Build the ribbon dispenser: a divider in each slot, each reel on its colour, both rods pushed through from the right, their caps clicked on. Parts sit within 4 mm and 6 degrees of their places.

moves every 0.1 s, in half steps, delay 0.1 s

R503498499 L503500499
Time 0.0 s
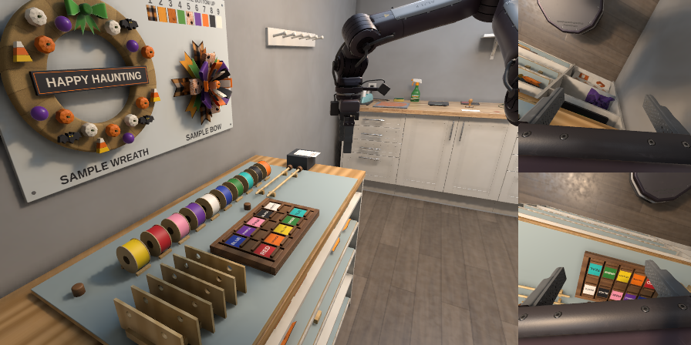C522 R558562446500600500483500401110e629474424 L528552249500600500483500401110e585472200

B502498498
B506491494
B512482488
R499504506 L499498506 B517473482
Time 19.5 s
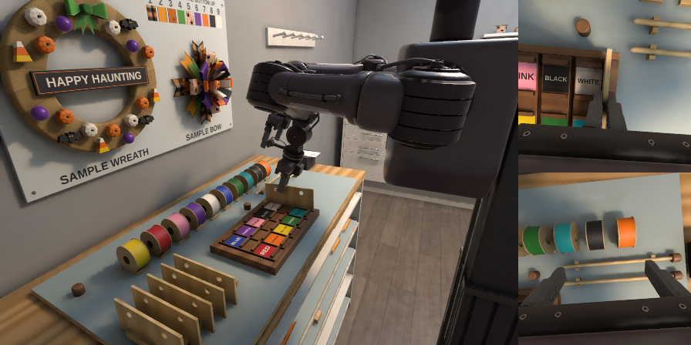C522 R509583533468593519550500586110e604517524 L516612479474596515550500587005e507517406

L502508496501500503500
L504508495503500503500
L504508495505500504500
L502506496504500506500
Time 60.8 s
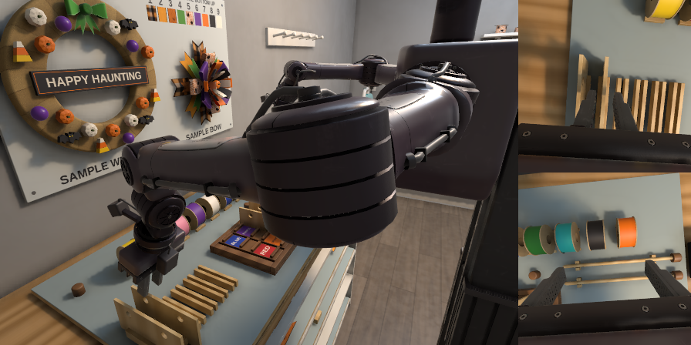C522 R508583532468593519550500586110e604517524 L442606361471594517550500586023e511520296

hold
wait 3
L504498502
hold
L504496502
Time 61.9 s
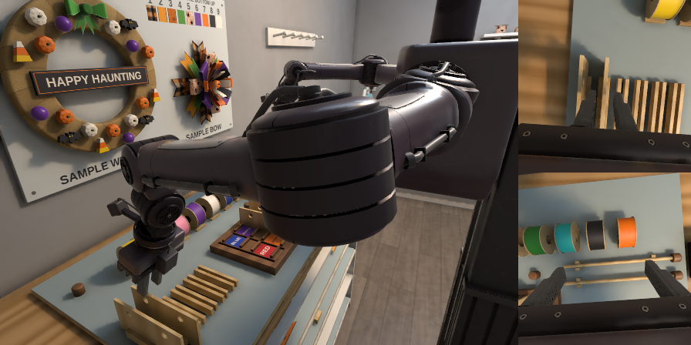C522 R509583532468593519550500586110e604517524 L442606361471594517550500586023e511520296

L504524500
L504540500
L503548499501500503500e484500515
L503540499
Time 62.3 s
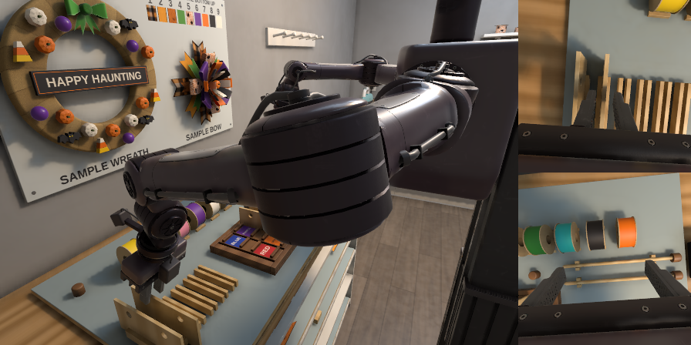C522 R509583532468593519550500586110e604517524 L442611361471594517551500586023e510521297

L502522501502500501476
L504510500
L503502499
hold
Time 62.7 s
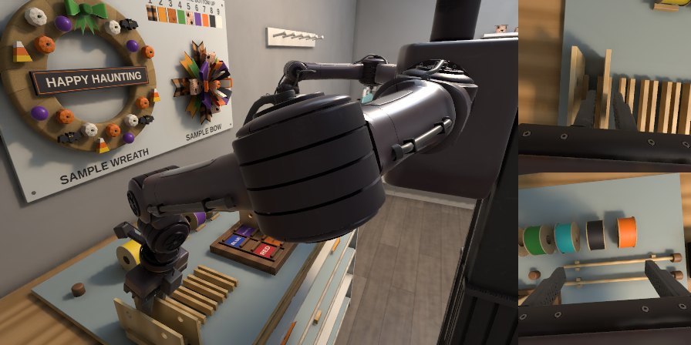C522 R508583532468593519550500586110e604517524 L442617361471594518550500586023e509521298

hold
hold
hold
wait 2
L504480502
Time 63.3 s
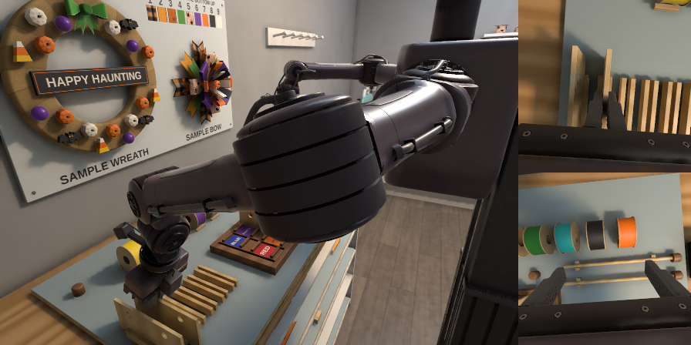C522 R509583532468593519550500586110e604517524 L442618361471594518550500586005e509521298

L505460502
L510436511
L522426528
L539446555498500499500
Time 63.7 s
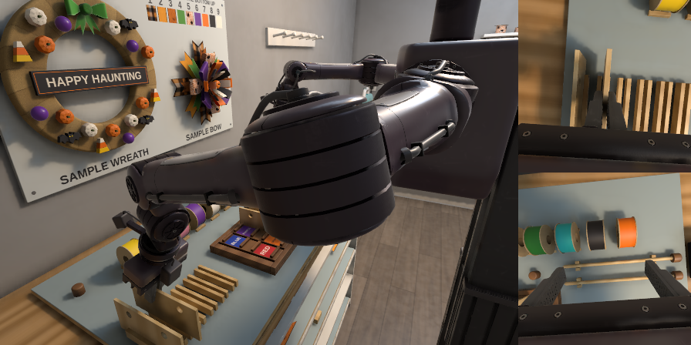C522 R508583532468593519550500586110e604517524 L443610362470594518550500586005e511520297

L554480580
L561498592499500497500e454482547
L563502593499500497500
L561500592499500497500
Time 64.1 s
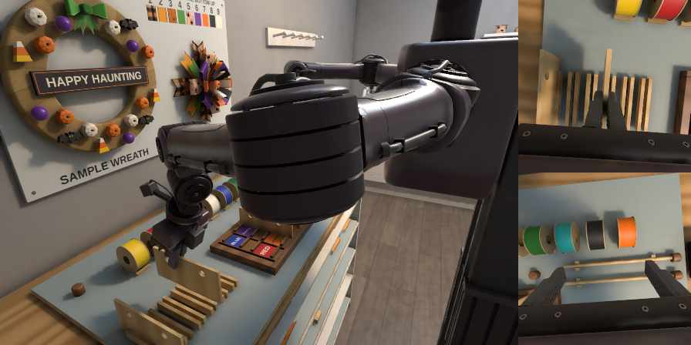C522 R509583532468593519550500586110e604517524 L453603378471594517550500586005e506518302

L562500590
L563500588499500497500
L562500590e452486590
L562500590e457486599
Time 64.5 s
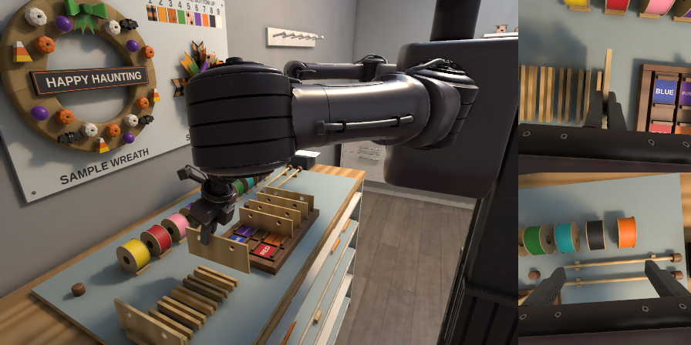C522 R509583532468593519550500586110e604517525 L466604398473595516550500587005e495515316

L560498589499500497500
L560500585
L556502580
L545506565
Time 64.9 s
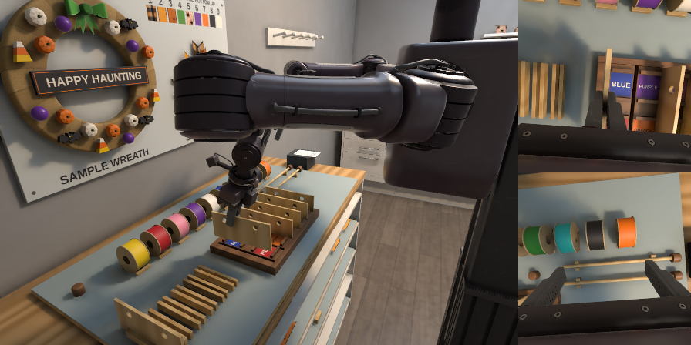C522 R509583533468593519550500586110e604517524 L480604417474595515550500587005e487513338

L534512546501500498500
L520516524
L507516508
L501510498
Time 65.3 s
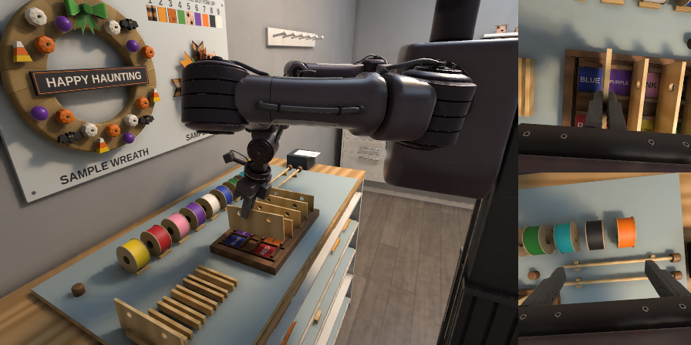C522 R509583533468593519550500586110e605517525 L487607429475596515550500587005e485515352

hold
hold
hold
hold
hold
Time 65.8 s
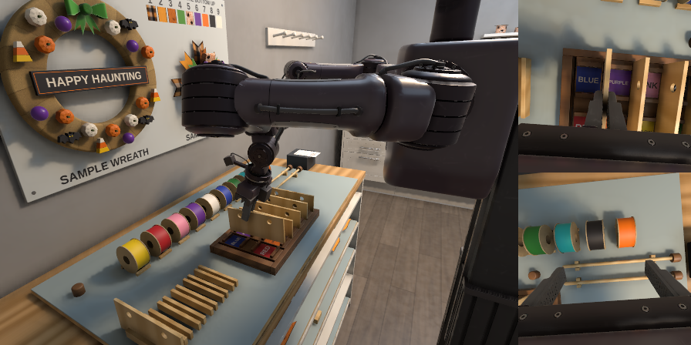C522 R509583533468593519550500586110e605517525 L487608429475596515550499587005e485516352

hold
L500498496
hold
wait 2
L501502498
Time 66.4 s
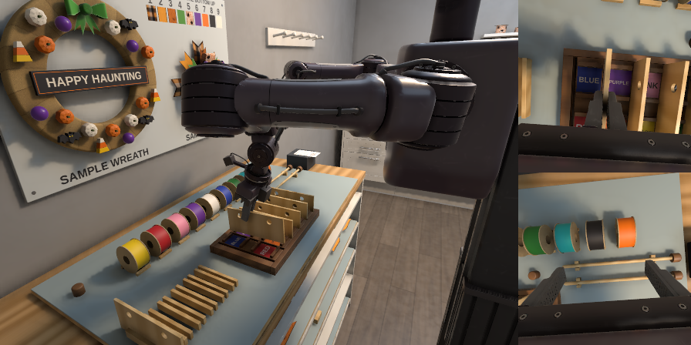C522 R509583533468593519550500586110e605517525 L487608429475596515550499587005e485516352

L501506498
L500510496498500499500
L500510496e499500511
L501510498
